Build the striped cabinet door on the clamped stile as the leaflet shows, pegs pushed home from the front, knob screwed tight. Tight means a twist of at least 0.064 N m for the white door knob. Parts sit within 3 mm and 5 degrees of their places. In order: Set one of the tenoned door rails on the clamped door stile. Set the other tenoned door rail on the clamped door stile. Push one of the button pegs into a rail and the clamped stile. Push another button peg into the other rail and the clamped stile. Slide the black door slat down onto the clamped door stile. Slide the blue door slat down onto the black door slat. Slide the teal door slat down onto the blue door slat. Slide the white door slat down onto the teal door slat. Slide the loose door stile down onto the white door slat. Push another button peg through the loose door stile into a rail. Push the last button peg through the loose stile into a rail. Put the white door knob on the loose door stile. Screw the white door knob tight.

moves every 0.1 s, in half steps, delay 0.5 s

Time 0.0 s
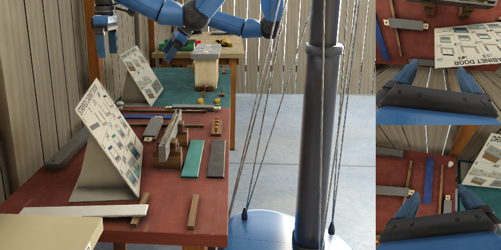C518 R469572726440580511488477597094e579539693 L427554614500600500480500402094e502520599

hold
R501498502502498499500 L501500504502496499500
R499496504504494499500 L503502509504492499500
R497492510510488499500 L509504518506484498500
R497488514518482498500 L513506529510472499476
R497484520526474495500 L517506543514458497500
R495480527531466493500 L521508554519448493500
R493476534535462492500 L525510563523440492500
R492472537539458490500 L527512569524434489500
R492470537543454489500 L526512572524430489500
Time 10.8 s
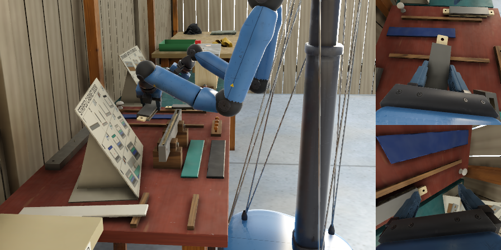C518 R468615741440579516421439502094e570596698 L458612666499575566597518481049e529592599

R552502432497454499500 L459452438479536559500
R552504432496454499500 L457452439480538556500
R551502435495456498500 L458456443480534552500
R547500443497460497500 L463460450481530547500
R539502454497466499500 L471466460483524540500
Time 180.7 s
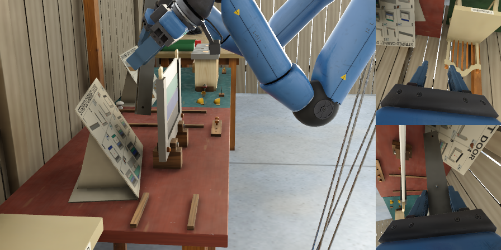C518 R463547608458579544415482451050e553547581 L468537474427567516479500402050e562559469

R525480476561470497500 L482490634499540498500
R531480474564472496500 L481488632500538500500
R537480472566474495500 L483486629500538500500
R540480469568476493500 L484486629500538500500
R544482467568482488500 L491488629500536500500
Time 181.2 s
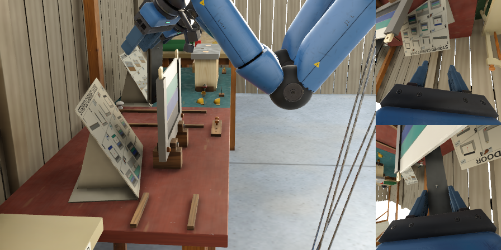C518 R470542604443547567433521428050e570558574 L463534511442570541443500418050e551552480

R545488471567488485500 L497488628500536500500
R544496480561496480500 L508492629500538500500
R541504490553502477500 L520496627498538501500
R534512501542510474500 L534500626498536501500
R529522511530516472500 L548502621498536501500
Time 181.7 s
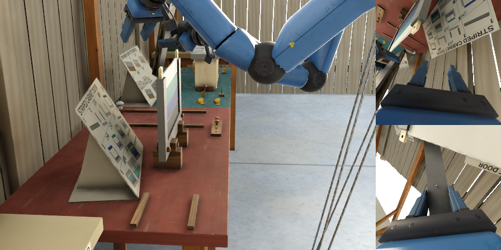C518 R478537596426508567454567441050e592567575 L459532547461571558417500444050e540540494

R523528517520518472500 L556506609498536501500
R518528521514520474500 L560508595500532500500
R509526518507518478500 L552508575500526500500
R498522513505514483500 L543506555500520500500
R479514512502510489500 L532502535500514500500
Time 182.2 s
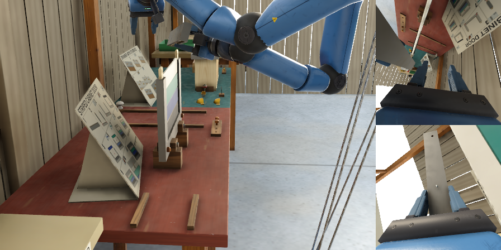C518 R490537591424489564474596485050e606569578 L463531582484573567403500477050e535525510

R458506509502506493500 L520502520500508500500
R449502506 L508500510
R450500503499500498500 L501500502
R465498502 L499504498498500501500
R480498499 L501510497494500502500
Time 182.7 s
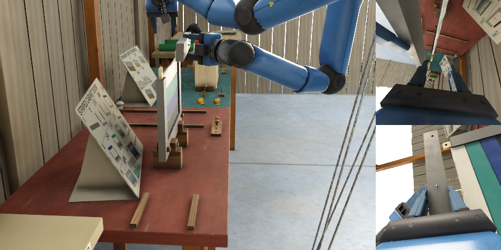C518 R493544596433498575496600499050e605569577 L478533606503573568400500504050e537516522

L504524499488500502500
L502536499484500502500
L502534499483500500500
L502522499487500500460
L499512498494500500460
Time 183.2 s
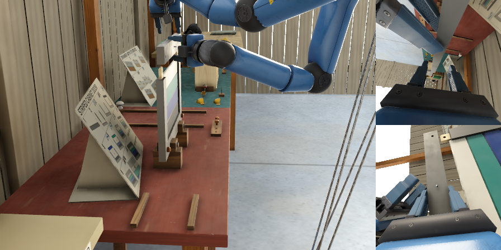C518 R481545598436500577500600499050e593567575 L480534609505574567400500508050e538515523

R500498500 L499502498498500501460
hold
L502498499500500500461
hold
hold
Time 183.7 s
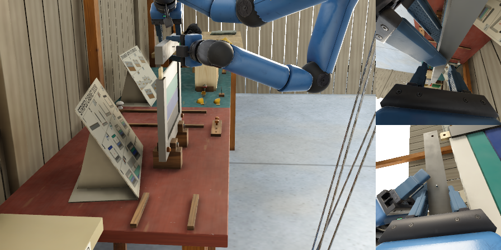C518 R481545598435500576500600499050e592567574 L481541609505582557400500508050e538512526

hold
hold
hold
R500498500500500500527
hold
hold
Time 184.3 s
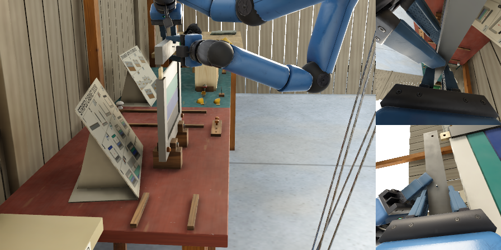C518 R481545598436500577500600499050e592567574 L480542609505582557400500509021e538512526

hold
R500498500
R501494502501500502500
R504494501
R511496496
R524496489
R538496480
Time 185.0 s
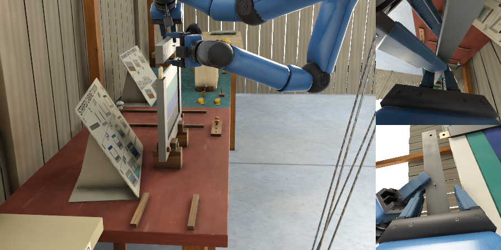C518 R480546598436501576500600499076e592567574 L481541609505582557400500508021e538511527

R549496478
R552500484
R560500489
R573500491
R585500493
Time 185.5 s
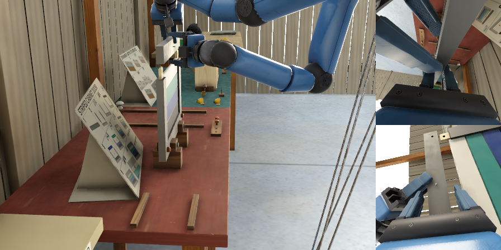C518 R484545596435500576500600499077e594567574 L481542609505582556400500508021e538512526

R593500492
R588498492
R574498493
R553500494
R533500497
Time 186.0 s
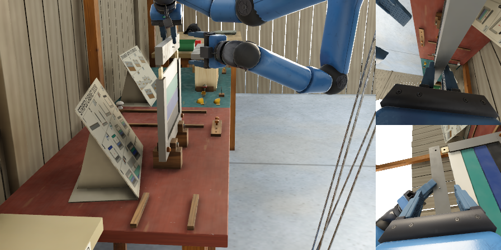C518 R501545591435500576500600499077e606569578 L480542609505582557400500508021e538512526

R516500498
hold
hold
hold
L501500497
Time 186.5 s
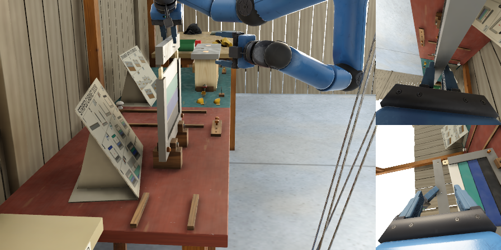C518 R520545589435500576499600499077e621568586 L481542609505582557400500508021e538512526

hold
L501502496501500502500
L502504493503500501500
L504506492
L502506495
L502508499
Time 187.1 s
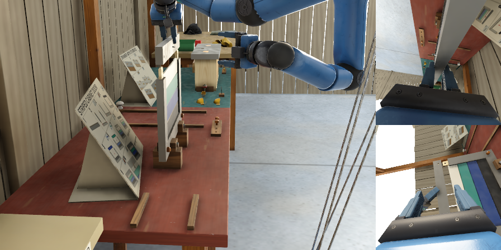C518 R521545589436500576499600500077e623568587 L481542609505582557400500508021e538512526

L500510500
L500510500
L502508499
L502508499
L500508500
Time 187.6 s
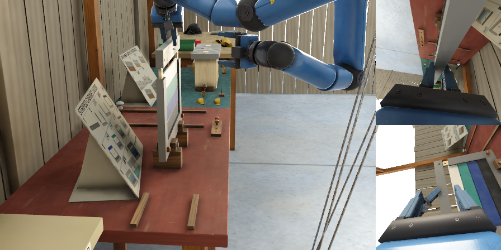C518 R521545589436500576500600500077e623568587 L481543607504582558400499508021e539515525

L500510500
L502510499
L502510499
L500508500
L499508498
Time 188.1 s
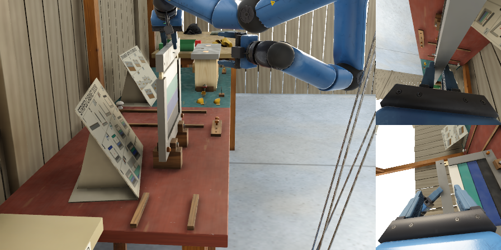C518 R521545589436500576499600500077e623568587 L481546608504582558400499508021e539516525

L501508497
L502510499
L500508500
L500508500
hold
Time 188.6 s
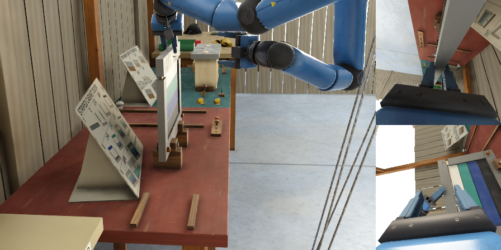C518 R521545589436500576499600500077e623568587 L481550608504582558400499509021e539517525

L502506499
hold
L499506498500500500500
hold
hold
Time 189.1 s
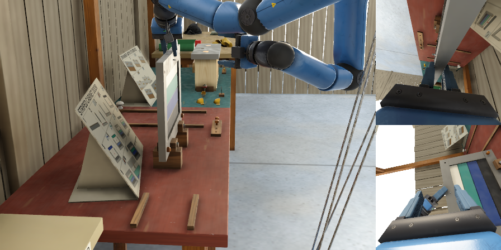C518 R521545589436500576499600500077e623568587 L481552608504582557400499509021e540517524

L500500500
hold
hold
hold
L500498500
hold
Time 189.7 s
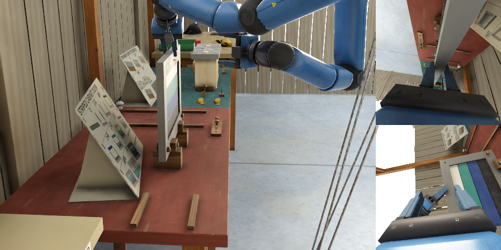C518 R522545589436500576499600500077e623568587 L481552608504582557400499509021e540517524

hold
hold
L500500500500500500527
hold
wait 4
L502498499
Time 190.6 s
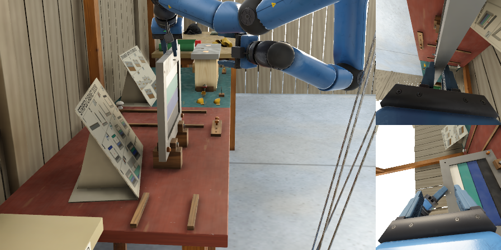C518 R521545589436500576499600500077e623568587 L481552608505582557400499509021e540517524

hold
hold
hold
L499496496
L500488494
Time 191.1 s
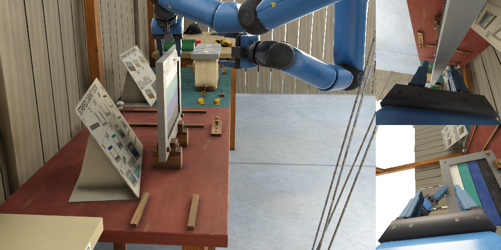C518 R521545589436500576499600500077e623568587 L481552608504582557400499509048e540517524

L500470489
R501500502501500497500 L500456487
R499508509502500493500 L500454487
R495518521502500489500 L501462491
R492532537501500480500 L501476496
R491546552503500471460 L499490498500500500500
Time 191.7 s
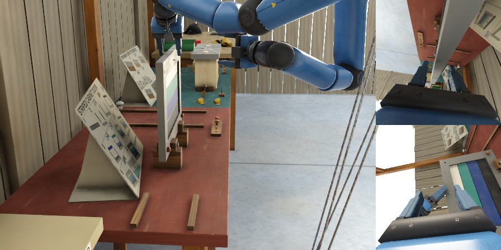C518 R521545589436500576499600500077e623568587 L481551607504582558400499509048e540518524

R492562567505498462460 L500496500
R492574577507496455460
R495582587507496449500
R496586591506494445460
R498588594506492445500
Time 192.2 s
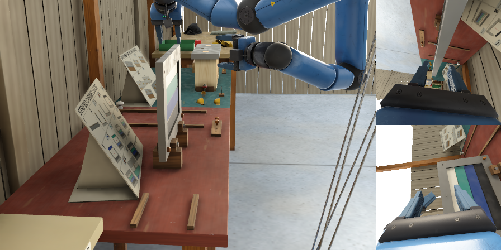C518 R520549594436505576509600501077e625568587 L481541604504582558400499509048e539516524

R498586596504492446500
R500586596504490446500
R502584595505486447500
R505584596503484448500
R507582597501484449500
